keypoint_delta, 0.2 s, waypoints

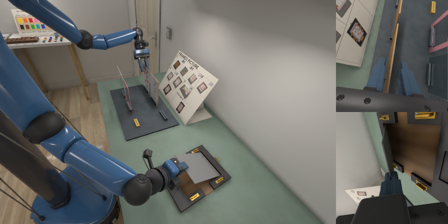R 87 529 305, 64 49 59, -43 87 -25, 1. L -128 456 953, 24 82 -52, -90 0 -43, 28. Base. Camera 624, 4 65 76, 100 -5 0

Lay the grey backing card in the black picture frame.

R502500500498504499502496501 L501506496497501498505501502 B500500500
